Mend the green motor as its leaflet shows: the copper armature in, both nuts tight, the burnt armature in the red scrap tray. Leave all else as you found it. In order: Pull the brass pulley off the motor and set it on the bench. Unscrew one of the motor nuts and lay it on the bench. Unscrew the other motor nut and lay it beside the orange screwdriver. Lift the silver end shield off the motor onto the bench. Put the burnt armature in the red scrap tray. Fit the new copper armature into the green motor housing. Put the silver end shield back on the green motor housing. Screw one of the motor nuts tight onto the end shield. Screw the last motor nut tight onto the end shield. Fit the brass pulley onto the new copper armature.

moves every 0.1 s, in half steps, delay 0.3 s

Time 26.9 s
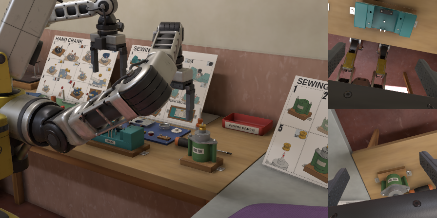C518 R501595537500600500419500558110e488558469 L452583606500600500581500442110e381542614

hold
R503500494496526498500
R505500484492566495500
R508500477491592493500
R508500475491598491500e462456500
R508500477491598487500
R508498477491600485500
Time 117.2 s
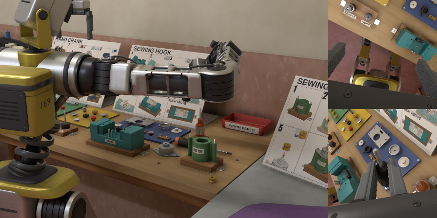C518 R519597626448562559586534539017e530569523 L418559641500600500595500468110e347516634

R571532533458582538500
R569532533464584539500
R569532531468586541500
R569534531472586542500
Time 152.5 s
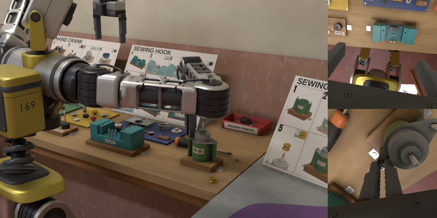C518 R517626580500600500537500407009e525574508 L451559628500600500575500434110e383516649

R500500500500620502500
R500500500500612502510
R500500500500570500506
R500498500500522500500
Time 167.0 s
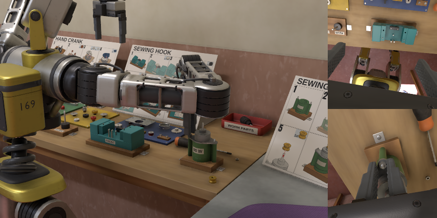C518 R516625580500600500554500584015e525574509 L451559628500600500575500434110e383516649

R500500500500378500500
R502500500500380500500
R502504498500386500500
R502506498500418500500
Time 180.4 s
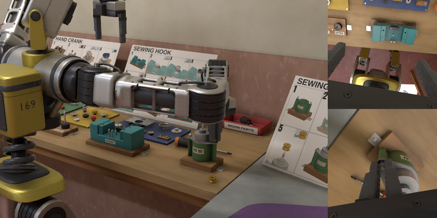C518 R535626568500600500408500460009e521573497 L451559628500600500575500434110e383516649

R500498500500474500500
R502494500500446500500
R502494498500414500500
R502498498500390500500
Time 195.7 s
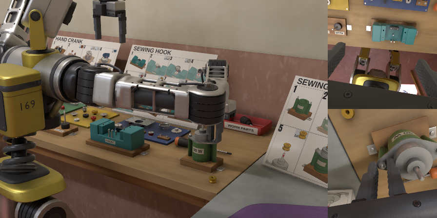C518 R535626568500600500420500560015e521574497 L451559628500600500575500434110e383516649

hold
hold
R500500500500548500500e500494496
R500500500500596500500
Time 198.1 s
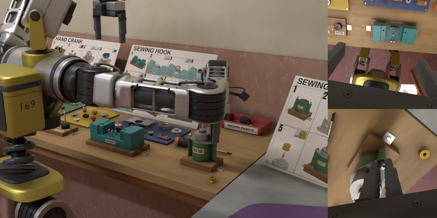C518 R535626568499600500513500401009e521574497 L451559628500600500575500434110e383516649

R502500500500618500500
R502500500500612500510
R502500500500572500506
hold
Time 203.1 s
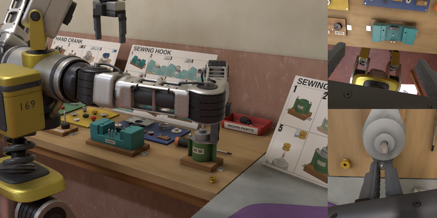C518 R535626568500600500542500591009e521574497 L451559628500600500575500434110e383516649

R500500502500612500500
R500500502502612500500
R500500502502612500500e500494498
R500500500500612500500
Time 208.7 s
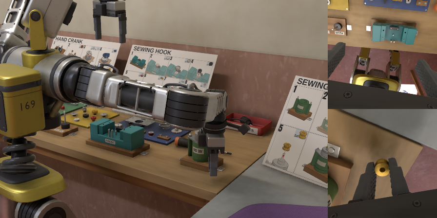C518 R531639545500600500507500400021e509571478 L451559628500600500575500434110e383516649

R484422581500432500500e549500577 Le500500500
R484438587500434500500e548494587
R485466577500450500500e539496578
R486494559500468500500e525500559
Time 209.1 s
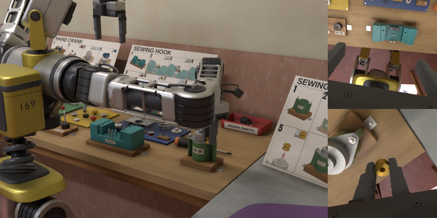C518 R529619557500600500554500416021e515572486 L451559628500600500575500434110e383516649

R493504533500484500500
hold
hold
hold
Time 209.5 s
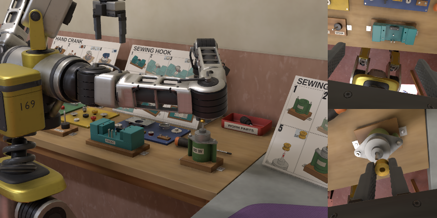C518 R526611572500600500581500442021e523571502 L451559628500600500575500434110e383516649

hold
R502504500
R502508500
R502512500
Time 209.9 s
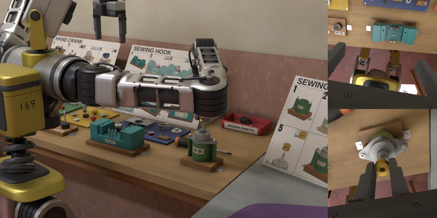C518 R526611574500600500583500444021e524571503 L451559628500600500575500434110e383515649

R500516500
R500522500
R500526500
R500522500
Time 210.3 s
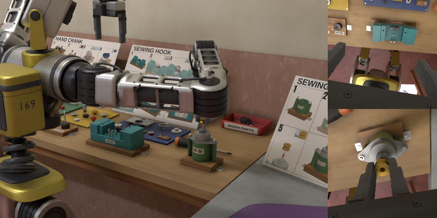C518 R526613574500600500583500444021e524572503 L451559628500600500575500434110e383515649

R500514498
R500506500
hold
hold
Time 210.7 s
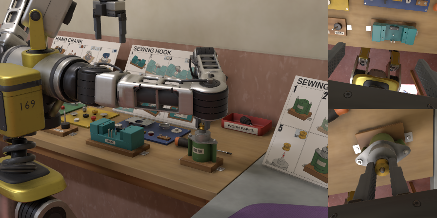C518 R526618574500600500583500444021e523573502 L451559628500600500575500434110e383515649

R500502500500500500513
hold
hold
hold
R500486500
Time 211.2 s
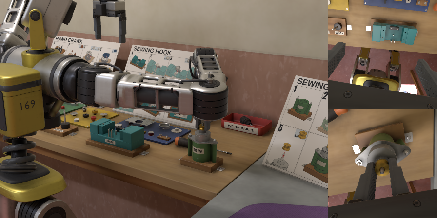C518 R526618574500600500583500444021e523573502 L451559628500600500575500434110e383515649

R500458500
R503426506500500500540
R512398517500500500540
R514396523500500500540
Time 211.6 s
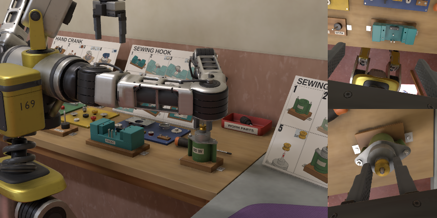C518 R526618574500600500583500444034e523573502 L451559628500600500575500434110e383515649

R512414521500500500536e507462535
R509446513e502464520
R504476504
hold
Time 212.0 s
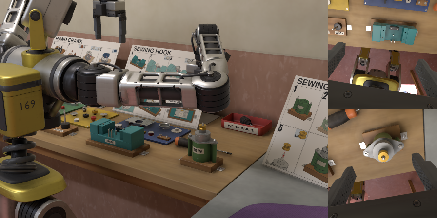C518 R528599577500600500583500444103e525568509 L451559628500600500575500434110e383515649

hold
hold
hold
hold
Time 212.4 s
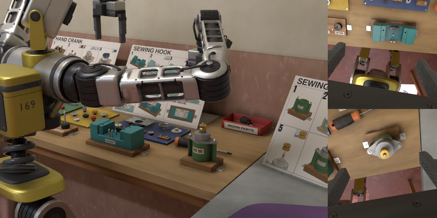C518 R529592578500600500583500444110e526564511 L451559628500600500575500434110e383516649

hold
hold
hold
hold
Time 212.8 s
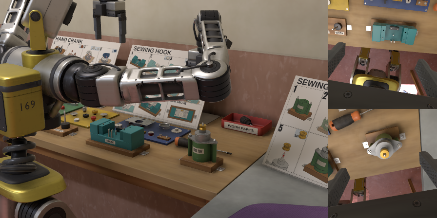C518 R529592578500600500583500444110e526564511 L451559628500600500575500434110e383516649

hold
hold
hold
hold
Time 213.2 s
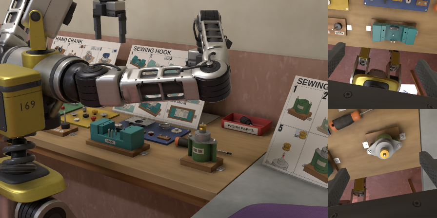C518 R529592578500600500583500444110e526564511 L451559628500600500575500434110e383516649

done
